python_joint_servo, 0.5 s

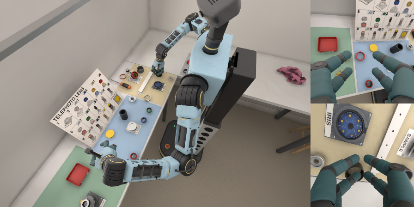R joints 69 62 -97 125 -122 71 -127, 384 -204 84, 15 1 -99, 95 28 15, 6, tips 19 -12 130, 19 10 129, -19 10 129, -19 -10 130. L joints -21 40 63 110 81 -96 67, 362 530 270, 64 -26 -73, -15 -97 21, 38, tips 19 26 131, 19 -27 131, -19 -27 131, -19 27 131. Torso joints 785. Base. Camera 70 616 937, 21 -52 -83, -93 -37 0
right.servo_j([1.199, 1.086, -1.700, 2.186, -2.132, 1.239, -2.218])
right.gripper.move(0.006)
right.move_thumb(0.019, -0.012, 0.130)
right.move_index(0.019, 0.010, 0.129)
right.move_middle(-0.019, 0.010, 0.129)
right.move_ring(-0.019, -0.010, 0.130)
left.servo_j([-0.369, 0.703, 1.101, 1.912, 1.418, -1.673, 1.163])
left.gripper.move(0.038)
left.move_thumb(0.019, 0.026, 0.131)
left.move_index(0.019, -0.027, 0.131)
left.move_middle(-0.019, -0.027, 0.131)
left.move_ring(-0.019, 0.027, 0.131)
torso.move(0.785)
base.move(0.000, 0.000, 0.000)

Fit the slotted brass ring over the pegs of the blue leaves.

right.servo_j([1.213, 1.465, -1.647, 2.252, -2.419, 0.855, -2.316])
right.gripper.move(0.013)
right.move_thumb(0.019, -0.015, 0.131)
right.move_index(0.019, 0.015, 0.131)
right.move_middle(-0.019, 0.015, 0.131)
right.move_ring(-0.019, -0.015, 0.131)
left.servo_j([-0.455, 0.643, 0.856, 1.812, 0.995, -1.415, 1.286])
left.move_thumb(0.019, 0.027, 0.131)
left.move_index(0.019, -0.028, 0.132)
left.move_middle(-0.019, -0.028, 0.132)
left.move_ring(-0.019, 0.028, 0.132)
